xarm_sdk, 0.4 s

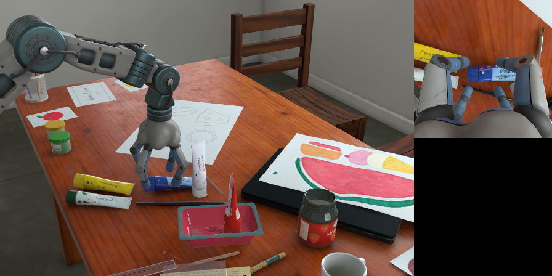R 225 -574 44, 2 7 -100, -85 -53 -5, 82, tips 0 -51 158, 50 0 157, 0 51 157, -50 0 157. Camera -757 -203 686, 79 -41 -46, -47 -88 -1
arm.set_servo_cartesian([225.2, -573.5, 44.3, -177.0, 3.1, -58.1])
arm.set_gripper_position(437)
arm.move_thumb(0.0, -50.9, 157.8)
arm.move_index(50.0, 0.0, 157.2)
arm.move_middle(0.0, 50.6, 157.4)
arm.move_ring(-50.0, 0.0, 157.3)

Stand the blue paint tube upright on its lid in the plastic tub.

arm.set_servo_cartesian([258.8, -575.5, 25.1, -177.1, 2.8, -58.0])
arm.set_gripper_position(436)
arm.move_index(50.5, 0.0, 156.9)
arm.move_middle(0.0, 51.2, 157.2)
arm.move_ring(-50.3, 0.0, 157.3)
